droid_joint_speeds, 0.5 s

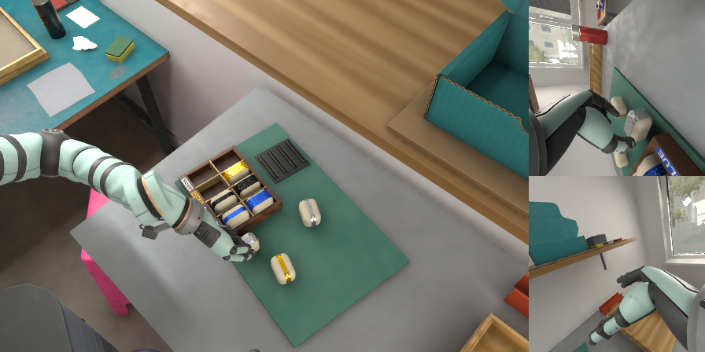R joints -47 111 74 140 -154 68 -48, 451 -254 400, 69 56 -45, 67 -73 12, 81, tips 13 -10 103, 18 89 104, 3 90 105. L joints 38 35 -42 115 47 -72 -4, 495 63 57, 60 14 -79, -23 97 0, 26, tips 13 -12 104, 12 -66 105, 6 -36 62. Torso joints 250. Base. Camera 406 -331 863, 20 52 -83, 90 -43 -6

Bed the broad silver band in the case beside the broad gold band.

[0.00, 0.00, 0.00, 0.00, 0.00, 0.00, 0.00, 0.00, 0.000, 0.000, 0.000, 0.000, 0.000, 0.000, 0.000, 0.000, 0.000, -0.04, -0.02, -0.03, -0.09, -0.09, 0.11, -0.05, 0.74, 0.000, -0.003, 0.000, 0.000, 0.010, 0.000, 0.000, 0.000, 0.000, 0.000, 0.000, 0.000, 0.000]
